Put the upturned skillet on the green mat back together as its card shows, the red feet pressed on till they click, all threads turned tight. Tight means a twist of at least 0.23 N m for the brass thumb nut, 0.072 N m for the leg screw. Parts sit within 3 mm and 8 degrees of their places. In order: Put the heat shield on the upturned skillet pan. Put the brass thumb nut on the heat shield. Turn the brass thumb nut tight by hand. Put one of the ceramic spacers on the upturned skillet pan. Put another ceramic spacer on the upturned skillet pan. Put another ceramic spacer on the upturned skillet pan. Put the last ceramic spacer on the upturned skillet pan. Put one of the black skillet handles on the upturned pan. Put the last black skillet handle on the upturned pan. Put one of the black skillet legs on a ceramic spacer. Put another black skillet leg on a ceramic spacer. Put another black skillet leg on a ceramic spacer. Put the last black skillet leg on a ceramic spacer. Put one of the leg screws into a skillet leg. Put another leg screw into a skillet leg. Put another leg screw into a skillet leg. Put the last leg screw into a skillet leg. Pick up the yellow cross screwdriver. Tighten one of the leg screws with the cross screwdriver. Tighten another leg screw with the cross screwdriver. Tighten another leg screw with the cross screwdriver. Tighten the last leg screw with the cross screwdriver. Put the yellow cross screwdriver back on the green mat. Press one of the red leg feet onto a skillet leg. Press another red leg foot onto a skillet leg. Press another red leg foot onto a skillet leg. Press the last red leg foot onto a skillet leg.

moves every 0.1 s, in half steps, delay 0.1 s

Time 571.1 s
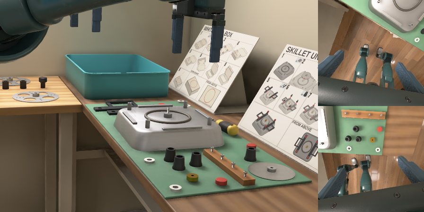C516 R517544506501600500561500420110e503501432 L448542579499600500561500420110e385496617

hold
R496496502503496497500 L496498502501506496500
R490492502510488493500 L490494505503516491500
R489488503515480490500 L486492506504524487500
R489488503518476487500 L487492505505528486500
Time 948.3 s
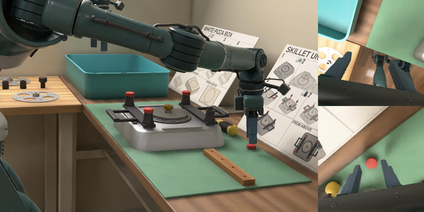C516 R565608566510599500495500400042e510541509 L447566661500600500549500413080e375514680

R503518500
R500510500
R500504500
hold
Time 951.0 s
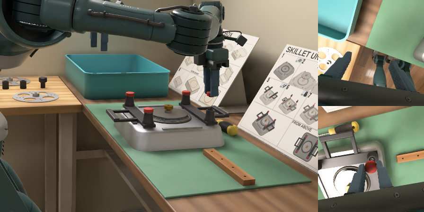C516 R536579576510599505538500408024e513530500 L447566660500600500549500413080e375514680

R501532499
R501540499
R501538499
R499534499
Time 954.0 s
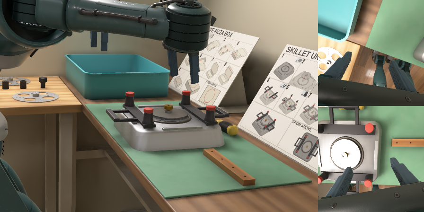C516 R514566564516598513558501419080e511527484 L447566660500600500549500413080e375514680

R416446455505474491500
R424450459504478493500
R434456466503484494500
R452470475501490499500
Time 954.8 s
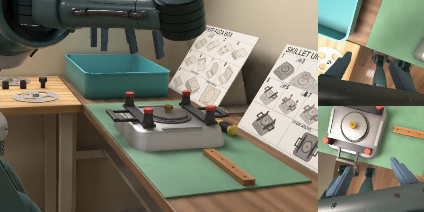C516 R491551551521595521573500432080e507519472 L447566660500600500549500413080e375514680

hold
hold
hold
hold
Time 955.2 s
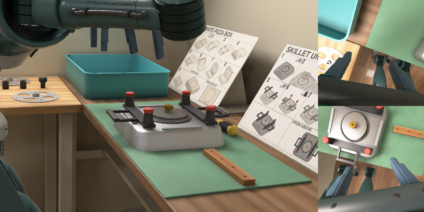C516 R491551551520596521573500432080e507519472 L447566660500600500549500413080e375514680

hold
hold
hold
hold
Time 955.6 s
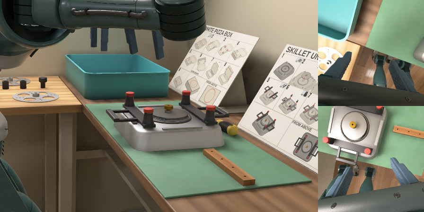C516 R491551551520596521573500432080e507519472 L447566660500600500549500413080e375514680

done
